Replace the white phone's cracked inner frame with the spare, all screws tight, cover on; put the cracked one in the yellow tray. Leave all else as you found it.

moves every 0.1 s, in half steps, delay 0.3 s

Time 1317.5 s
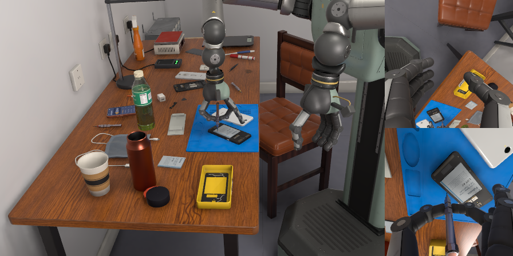C530 R509672568501600494599500512005t500487629i523581644m500510631r477581644e513576641 L563635465484598493411483459053t500536645i523466646m500466646r477466646e641552442

R500498504498392499500e502480485
R497498505500390500500
R498498503499390502500
R498498503500390500500
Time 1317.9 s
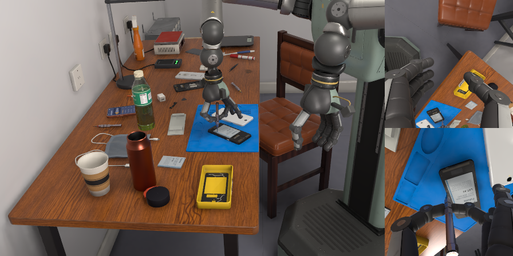C530 R509673569505600496565500576005t500487629i523581644m500510631r477581644e513573640 L563636465484598493411483459053t500536645i523466646m500466646r477466646e641552442

R496498502500390500500e502478469
R497498501500390500500
R497498501500390500500
R499498502500390500500e506476471
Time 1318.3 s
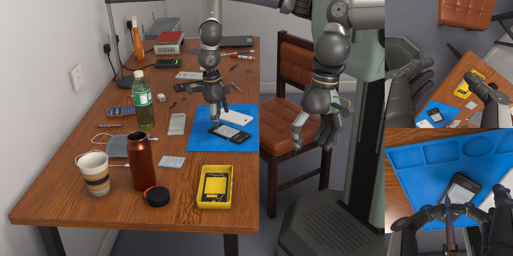C530 R508672569506600500498500600005t500487629i523581644m500510631r477581644e514569635 L563635465484598493411483459053t500536645i523466646m500466646r477466646e641552442

R498498499498390499500
R499498497498392499500
R498498499500398500500
R500498500500436500500
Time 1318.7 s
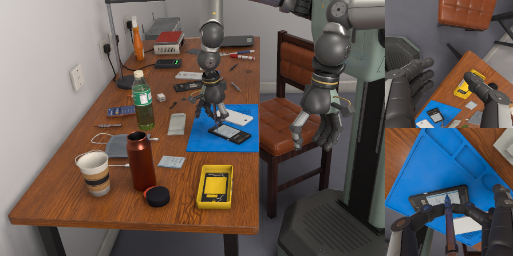C530 R507672569504600505425500566005t500487629i523581644m500510631r477581644e515563629 L563636465484598493411483459053t500536645i523466646m500466646r477466646e641552442

R502498501500476500500
hold
hold
R502510501
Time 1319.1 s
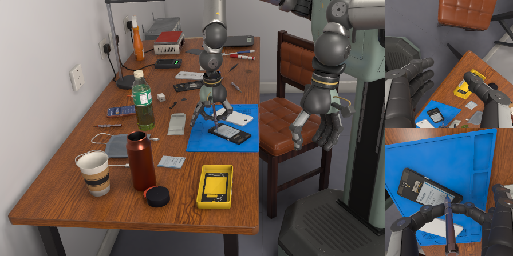C530 R507672568501600507401500513005t500487629i523581644m500510631r477581644e516561626 L563636464484598493411483459053t500536645i523466646m500466646r477466646e641552442

R502518501
hold
R502502501499508502500e501498494
R502502504499546502500
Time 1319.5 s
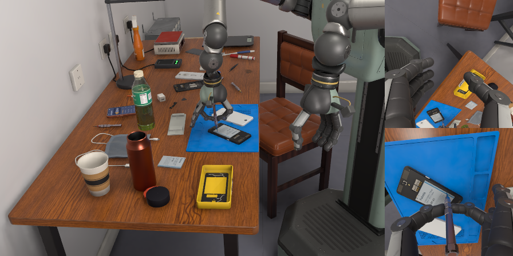C530 R507674568501600507401500513005t500487629i523581644m500510631r477581644e515562626 L563636465484598493411483459053t500536645i523466646m500466646r477466646e641552442

R501502505500586500500
R501502505500606500500
R503502507500610500500
R506502506500612500500
